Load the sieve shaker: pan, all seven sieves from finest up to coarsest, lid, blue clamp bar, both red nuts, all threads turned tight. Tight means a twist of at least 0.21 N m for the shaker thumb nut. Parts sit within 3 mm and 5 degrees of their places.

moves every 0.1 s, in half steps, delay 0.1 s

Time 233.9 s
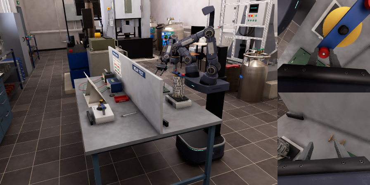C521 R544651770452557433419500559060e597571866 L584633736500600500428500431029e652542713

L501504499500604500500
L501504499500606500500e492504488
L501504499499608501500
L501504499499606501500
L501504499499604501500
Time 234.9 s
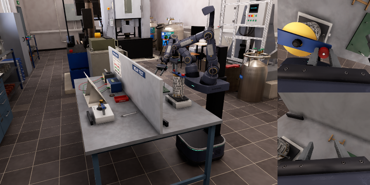C521 R544651770452557433419500559060e597570866 L583633736500600500463500593029e648545703

L501504499500604500500
L503504500500598500510
L501504499500560500500
L501504499500522500500
hold
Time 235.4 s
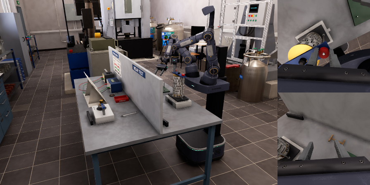C521 R544651770452557433419500559060e597571866 L583634736500600500528500596039e647546701

hold
hold
L503498500499492501500
L503498500500456500500
L503500500500414500500
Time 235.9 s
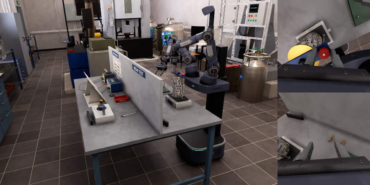C521 R544651770452557433419500559060e597570866 L583634737500600500514500599038e647546701

L503500500500396500500
L503498500501390501500
L504498498501390501500e510494522
L504498498500390500500
L503498500500390500500
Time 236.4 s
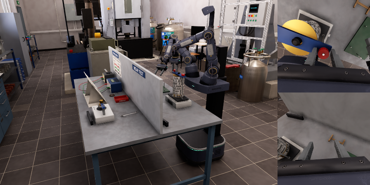C521 R544651770452557433419500559060e597570866 L583634736500600500424500565038e649544706

L501500499500390500500
L503500497500390500500
L503498500500390500500
L503498500500390500500
L503500500501390501500e507496525
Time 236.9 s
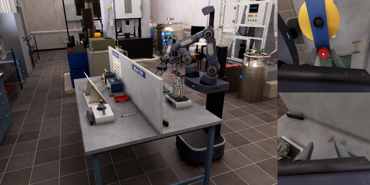C521 R544651770452557433419500559060e597570866 L583634736500600500405500469038e650543711

L503500500501390501500
L504498498501392499500
L503498497501390499500
L503498500500390500500
L503498500500390500500
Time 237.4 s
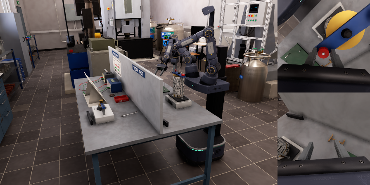C521 R544651770452557433419500559060e597570866 L583634736500600500477500403038e652542717

L503500500500390500500e506496532
L503500500500390500500
L503498500500392500500
L503498497501390501500
L503500497501390501500
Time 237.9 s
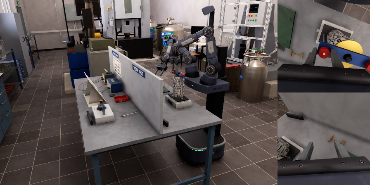C521 R544651770452557433419500559060e597570866 L583634736500600500571500429038e654542725

L504500498500390500500e505502542
L504498498500392500500
L503498500500392500500
L504500498500390500500
L503500500500390500500
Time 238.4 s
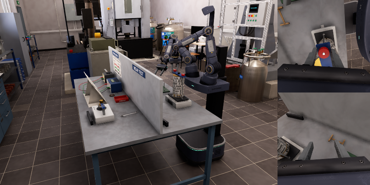C521 R544651770452557433419500559060e597570866 L583634736500600500597500525038e655543736

L503498500501392501500e503514556
L501498499501392501500
L504500498500400500500
L504500498500438500500
hold
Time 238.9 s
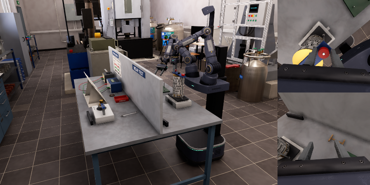C521 R544651770452557433419500559060e597570866 L583634737500600500542500591038e656546749

hold
L503498497500500500462
hold
hold
L503500500
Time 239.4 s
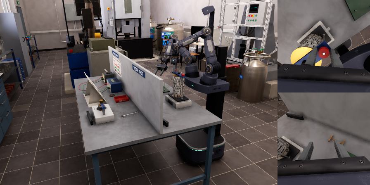C521 R544651770452557433419500559060e597570866 L583634736500600500541500591030e656546749

hold
hold
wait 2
L501500499500546500500
L501500499500592500500
L501500499500608500500
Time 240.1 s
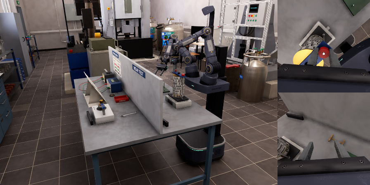C521 R544651770452557433419500559060e597571866 L583634736500600500568500573029e655545744

L503500500500610500500
L503500500500608500500
L503500500500608500500
L503500500501610501500
L503500500501610501500
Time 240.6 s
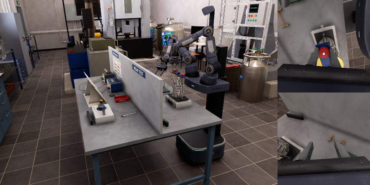C521 R544651770452557433419500559060e597571866 L583634736500600500598500479029e654542730

L503500500500608500500
L503500500500608500500e494500471
L503500500500608500500
L503500500500612500500
L503500500500610500500
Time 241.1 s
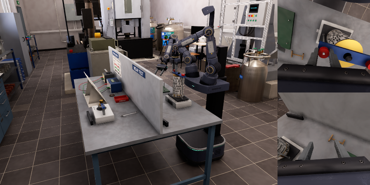C521 R544651770452557433419500559060e597570866 L583634736500600500533500405029e653542721

L504500498500608500500
L504500498500608500500
L504500498500610500500
L504500498500608500500e496502483
L504500498500608500500
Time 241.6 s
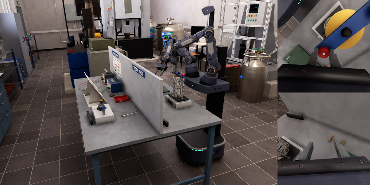C521 R543651770452557433419500559060e597570866 L583634737500600500437500422029e651542714

L503500497500610500500
L503500497499608501500
L503500497499610501500
L503500497500608500500
L503500497500608500500
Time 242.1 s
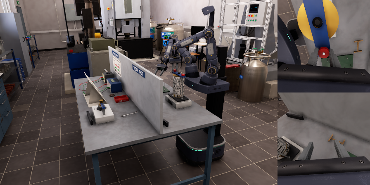C521 R544651770452557433419500559060e597570866 L583634737500600500401500514029e650544708

L503500497499608501500e495502488
L503500497499610501500
L501500499500610500500
L501500499500610500500
L501500499499608501500
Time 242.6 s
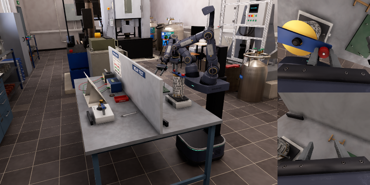C521 R544651770452557433419500559060e597570866 L584634737500600500460500592029e648545704

L501500499500610500500
L501500499500604500510
L501500499499566501509
hold
hold
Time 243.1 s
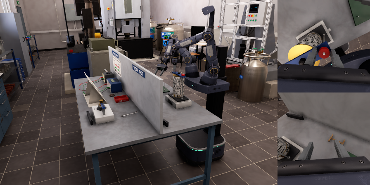C521 R543651770452557433419500559060e597570866 L583634736500600500528500596038e647546700

L503498500501492501500
L503498500501454501500e505496512
L503498500501414499500
L503498500501394499500
L503500500500392500500
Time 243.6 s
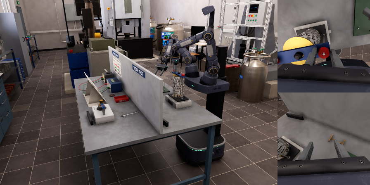C521 R544651770452557433419500559060e597570866 L583634736500600500476500597038e648545703

L503500500500390500500
L504500498500390500500
L503498497500390500500e508494524
L503498500500390500500
L503498500500390500500
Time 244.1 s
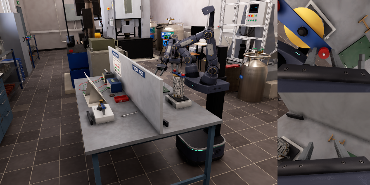C521 R544651770452557433419500559060e597570866 L583634736500600500404500529038e650543708

L501500499500392500500
L501500499500390500500
L503498500500392500500
L503498500500390500500
L503500500501388501500
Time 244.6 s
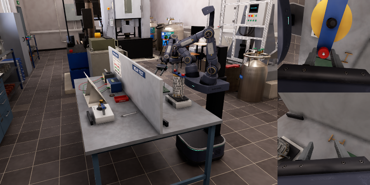C521 R544651770452557433419500559060e597570866 L583634736500600500426500433038e651543713

L503500500501392501500e507496528
L504500498500392500500
L504498498500390500500
L503498497500390500500
L501500499501390499500
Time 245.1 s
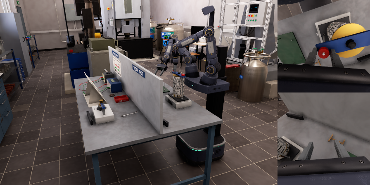C521 R544651770452557433419500559060e597570866 L583634736500600500517500402038e653542720

L503500500501390499500
L503498500500392500500e508500534
L504498498500390500500
L503498500500392500500
L501500499500392500500
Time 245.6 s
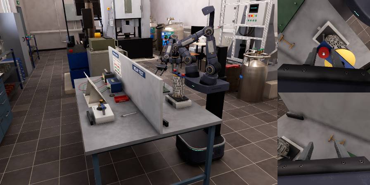C521 R544651770452557433419500559060e597570866 L583634736500600500594500465038e654542728

L501500499501392501500e507504546
L504500498501392501500
L504498498500392500500
L503500500500392500500
L503500500500392500500
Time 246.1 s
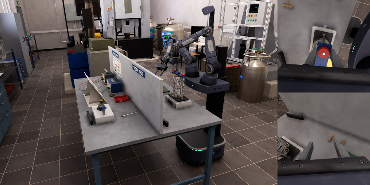C521 R544651770452557433419500559060e597570866 L583634736500600500579500562038e655544741

L504500498500400500500
L503498497500436500500
hold
hold
L503500500500500500462
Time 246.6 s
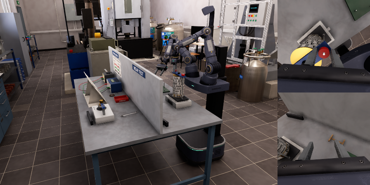C521 R544651770452557433419500559060e597570866 L583634736500600500541500591038e655546748

hold
hold
hold
hold
hold
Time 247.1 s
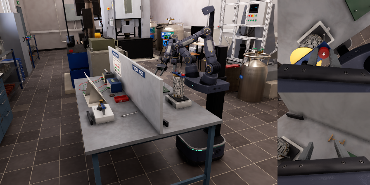C521 R544651770452557433419500559060e597570866 L583634736500600500541500591029e655546748

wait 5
L503500497
hold
hold
L503500497500546500500
L503500497500592500500
L503500497500610500500
L503500497500610500500
L503500497500608500500
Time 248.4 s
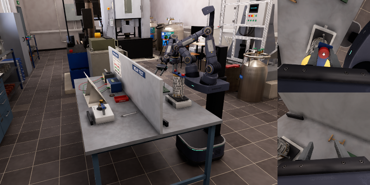C521 R544651770452557433419500559060e597570866 L583634736500600500592500540029e655543737

L503500497499610501500e498494458
L503500497499608501500
L503500497500608500500
L503500497500610500500
L503500497500612500500
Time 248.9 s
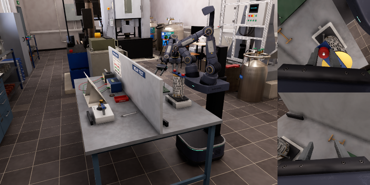C521 R544651770452557433419500559060e597571866 L583634736500600500582500442029e654542726

L503500497500608500500
L503500497500610500500
L503500497500610500500e497500476
L503500497500610500500
L503500497500608500500
